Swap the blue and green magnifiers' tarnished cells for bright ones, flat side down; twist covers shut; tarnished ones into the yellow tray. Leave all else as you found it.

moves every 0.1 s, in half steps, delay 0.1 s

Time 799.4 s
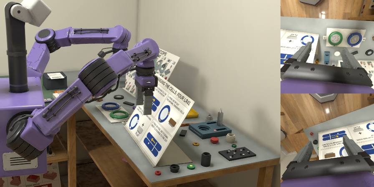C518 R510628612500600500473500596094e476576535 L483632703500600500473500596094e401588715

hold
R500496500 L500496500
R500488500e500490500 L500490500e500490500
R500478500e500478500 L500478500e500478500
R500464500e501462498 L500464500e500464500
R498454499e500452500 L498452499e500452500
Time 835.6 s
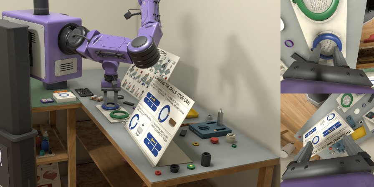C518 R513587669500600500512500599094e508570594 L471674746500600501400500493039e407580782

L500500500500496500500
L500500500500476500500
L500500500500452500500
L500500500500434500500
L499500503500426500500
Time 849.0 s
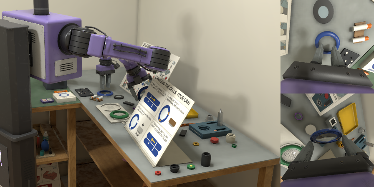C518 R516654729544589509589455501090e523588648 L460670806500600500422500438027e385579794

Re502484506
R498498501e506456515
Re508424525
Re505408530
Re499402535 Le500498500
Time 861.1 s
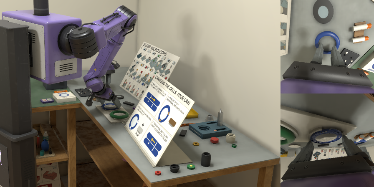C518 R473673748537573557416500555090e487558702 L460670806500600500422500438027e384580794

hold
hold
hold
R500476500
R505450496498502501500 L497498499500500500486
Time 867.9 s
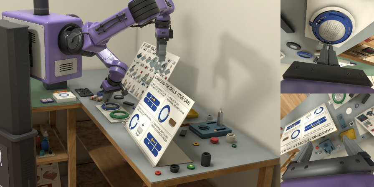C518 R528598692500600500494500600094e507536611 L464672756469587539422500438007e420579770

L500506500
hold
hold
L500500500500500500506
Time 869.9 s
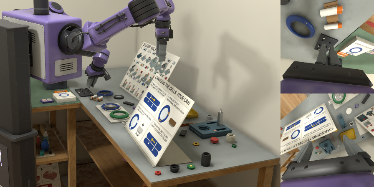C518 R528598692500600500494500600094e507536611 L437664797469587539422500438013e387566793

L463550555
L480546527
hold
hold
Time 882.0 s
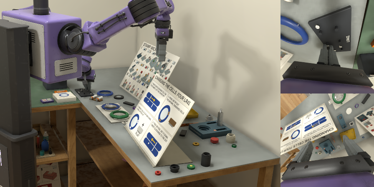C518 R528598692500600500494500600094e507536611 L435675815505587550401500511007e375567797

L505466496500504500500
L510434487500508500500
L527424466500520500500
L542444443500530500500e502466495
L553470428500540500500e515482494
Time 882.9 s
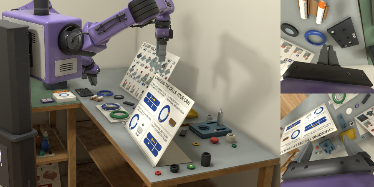C518 R528598692500600500494500600094e507536611 L448664799521586546409500542007e379559795

L558500417500546500500
L558500417500546500500
L558500417499544498500
L558500417499544498500e540506487
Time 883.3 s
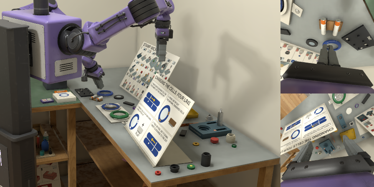C518 R528598692500600500494500600094e507536611 L458664785532586539424499565007e387559792

L558500417498544501500e543506483
L558500417498544501500e541508484
L557498415500544500500
L557498415499546498500
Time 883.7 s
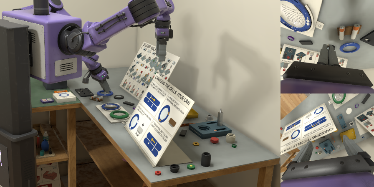C518 R528598692500600500494500600094e507536611 L468664770541587529443500582007e395560789

L555500416499546498500
L555502416500544500500
L553506417500544500500
L546524431500536500500e542524475
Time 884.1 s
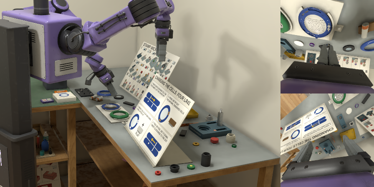C518 R528598692500600500494500600094e507536611 L478664756547587517467499594007e404560784

L535540448498528501500
L518538469498516501500
hold
L500506496
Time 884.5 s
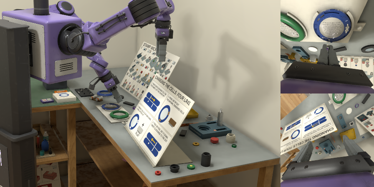C518 R528598692500600500494500600094e507536611 L484669748549587509482500598007e408565781

hold
L500500500
hold
L501508502
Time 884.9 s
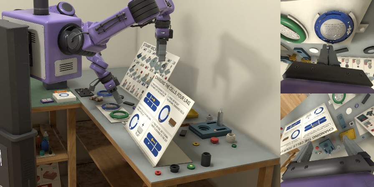C518 R528598692500600500494500600094e507536611 L484670747549587509483500599007e408566781

L500514500
L500518500
L500516500
L498512501
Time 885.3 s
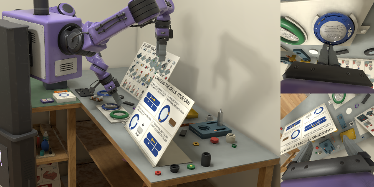C518 R528598692500600500494500600094e507536611 L484672747549587508483500599007e409567781

hold
hold
L500500500
hold
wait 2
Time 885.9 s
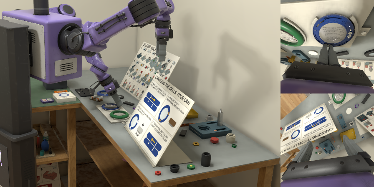C518 R528598692500600500494500600094e507536611 L484673747549587509483500599007e409568781

hold
L500498500
hold
hold
L500500500
hold
L500500500499500498506
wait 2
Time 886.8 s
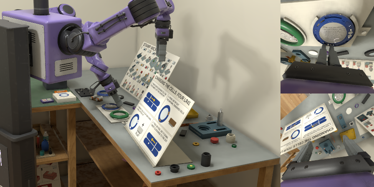C518 R528598692500600500494500600094e507536611 L484673747549587508483500599013e409568781

hold
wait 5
L503498501
L504496500
L506496500
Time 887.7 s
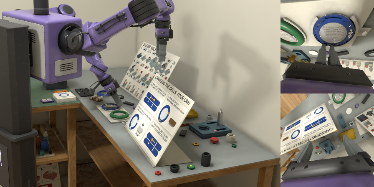C518 R528598692500600500494500600094e507536611 L484673747550586508483500599013e409568781

L506498500
L506500498
L503500497
L500500494
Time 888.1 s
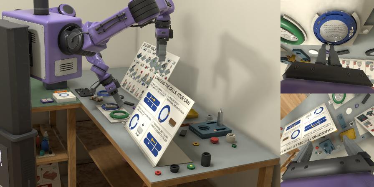C518 R528598692500600500494500600094e507536611 L485673747550586508483500599013e410568781

L498500494
L496500495
L496500495
L496500495
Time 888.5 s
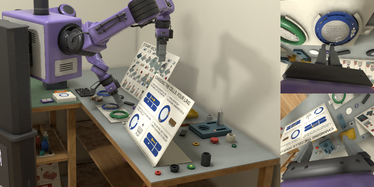C518 R528598692500600500494500600094e507536611 L485673746550586508483500599013e410568780

L496500495
hold
hold
L499500498
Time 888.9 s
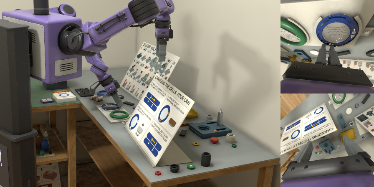C518 R528598692500600500494500600094e507536611 L484673745550586508483500599013e410568780

hold
hold
L498500505
L497500510
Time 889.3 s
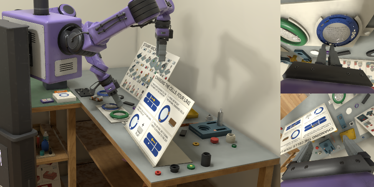C518 R528598692500600500494500600094e507536611 L484673745550586508483500599013e410568780

L496500512
L497502510
hold
L500502504
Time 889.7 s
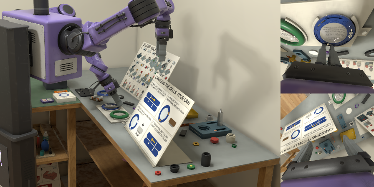C518 R528598692500600500494500600094e507536611 L484673747550586508483500599013e409568781

hold
L500500504
L500500504
hold
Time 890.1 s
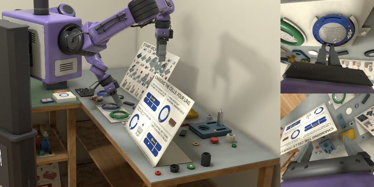C518 R528598692500600500494500600094e507536611 L484673748550586508483500599013e409568781

hold
hold
L499466503
L495438508500494500500e483454507
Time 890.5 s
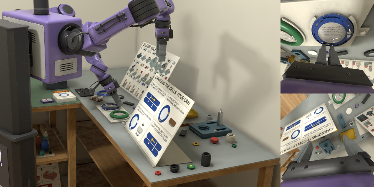C518 R528598692500600500494500600094e507536611 L484672748550586508483500599013e408567781

L480436531498474501500e470454516
L460462556496450501500e464476523
L445484579494432502500e459490527
L440496588494424502500e461500526
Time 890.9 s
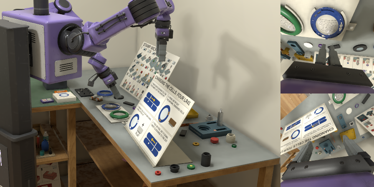C518 R528598692500600500494500600094e507536611 L478664756546587518461502592013e403561785

L436500589494420502500
L435502587496420501500
L435502586496422501500
L435502586496422501500
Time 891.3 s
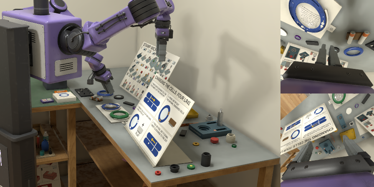C518 R528598692500600500494500600094e507536611 L467664771533588534423504564013e396561789

L435500586494422502500
L435500586494422502500
L434500584494422502500e462508517
L433502582494422502500e460512518
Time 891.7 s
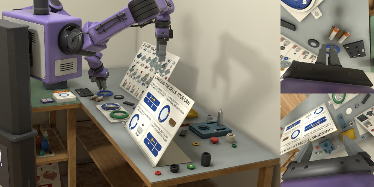C518 R528598692500600500494500600094e507536611 L456664785515590542403505523013e390562792

L432502580494422502500e459512516
L432500580494422502500e463514515
L434500577494422502500
L434500577496422501500
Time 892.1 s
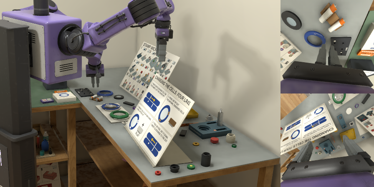C518 R528598692500600500494500600094e507536611 L445664799494591540403504476013e382564794

L435502575496422501500
L435500575494422502500
L437502574494424502500
L438510571494426502500
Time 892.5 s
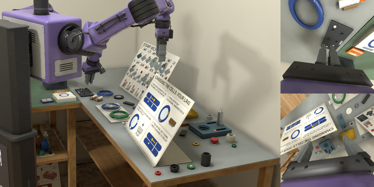C518 R528598692500600500494500600094e507536611 L433664812477592530424502435013e377566796

L449534556496440501500
L464552540498456501500
L480546521498476501500
hold
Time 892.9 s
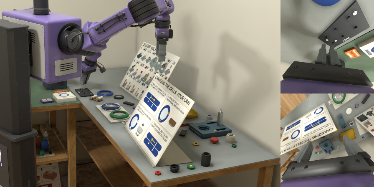C518 R528598692500600500494500600094e507536611 L426670820469593520446500416013e375570797

L499506503
hold
hold
L501508502
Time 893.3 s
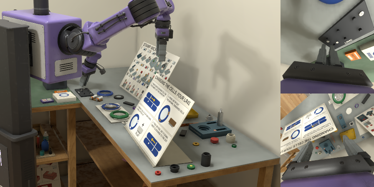C518 R528598692500600500494500600094e507536611 L426672821468593519448500415013e376573797

L501516502
L501522502
L500522500
L500516500
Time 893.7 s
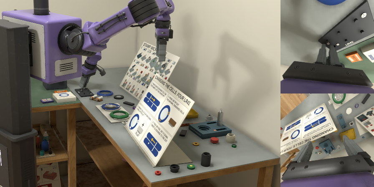C518 R528598692500600500494500600094e507536611 L426675821468593519448500415013e377574796

hold
hold
hold
L500500500500500500497
L500500500500500500496
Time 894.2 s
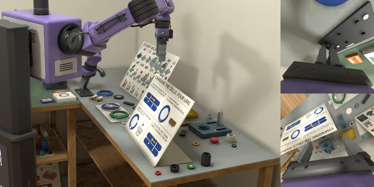C518 R528598692500600500494500600094e507536611 L426676821468593519448500415010e377575796

hold
L500500500500500500497
hold
hold
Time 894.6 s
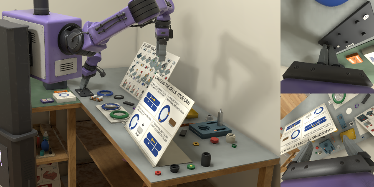C518 R528598692500600500494500600094e507536611 L426676821468593519448500415007e377575796

L502464495500506500500
L508432488500512500500
L519424478500524500500
L526446468500536500500
L532472460500544500500
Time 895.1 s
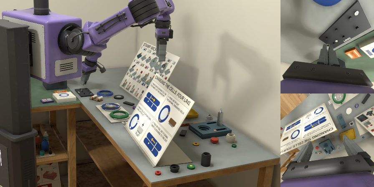C518 R528598692500600500494500600094e507536611 L427668819470593522442500418007e375569797

L535490458500546500500
L537498458500546500500
L536500456500546500500
L535500456500546500500e514496497
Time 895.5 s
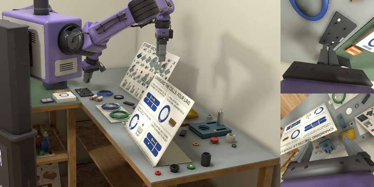C518 R528598692500600500494500600094e507536611 L434664811477593530421500439007e378565796

L536498456500546500500e514498497
L536500456500546500500
L536500456500546500500
L536500456500548500500
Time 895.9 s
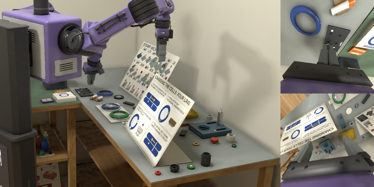C518 R528598692500600500494500600094e507536611 L440664804486593535407500463007e380565795

L536500456500548500500
L536500454500546500500
L536500454500546500500
L536500454499546498500
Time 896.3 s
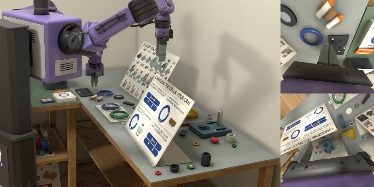C518 R528598692500600500494500600094e507536611 L446664796496593538400500490007e384563794

L536500454498548501500
L536500454498548501500
L538500453500546500500
L538500453499546498500
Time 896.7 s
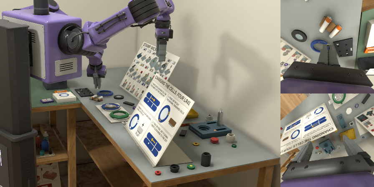C518 R528598692500600500494500600094e507536611 L453664788507593537402499519007e388562793

L537500451499546498500
L535500452500548500500
L535500452500546500500
L535500452500546500500e515504494
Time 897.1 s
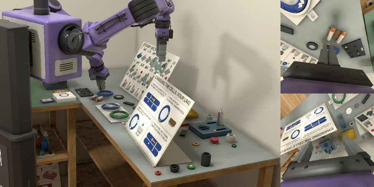C518 R528598692500600500494500600094e507536611 L458664781516593534409500542007e390562791

L537498451499546498500
L537500451500548500500
L535500452500548500500
L534500450500546500500
